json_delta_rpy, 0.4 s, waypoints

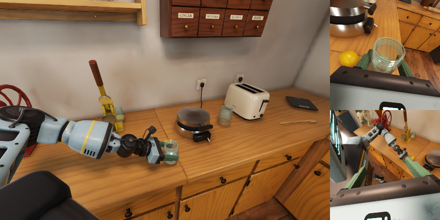R 313 -87 1482, -11 82 -56, 99 14 1, 110. L 509 207 984, 63 -64 -44, -72 -70 0, 65. Camera 111 41 1455, 77 39 -51, 46 -89 0

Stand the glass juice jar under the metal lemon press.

{"right": {"position": {"x": 0.0, "y": -0.1, "z": 0.0}, "rotation": {"roll": 0.0, "pitch": 0.0, "yaw": -0.1}}, "left": {"position": {"x": -46.4, "y": 133.9, "z": -2.2}, "rotation": {"roll": -0.1, "pitch": 0.0, "yaw": 25.2}, "grip": 0.50}}
